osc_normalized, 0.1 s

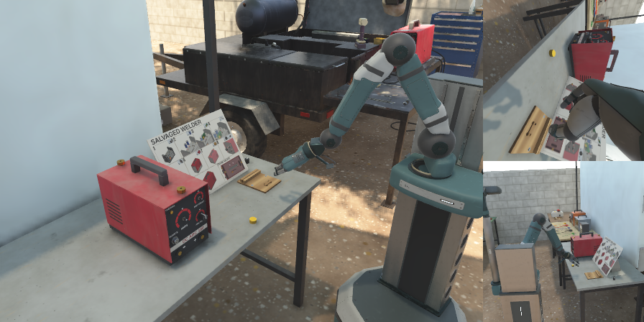R 337 -433 115, -16 -69 -71, 98 -18 -4, 25, tips 15 19 124, 15 74 126, 6 43 74. Base. Camera 1303 403 816, -60 -66 -46, -73 68 -2

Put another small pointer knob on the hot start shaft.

[-0.033, -0.068, -0.013, 0.056, -0.083, -0.110, 0.49, 0.000, 0.000, 0.000, 0.000, 0.000, 0.000, 0.000, 0.000, 0.000, 0.000, 0.000, 0.000]
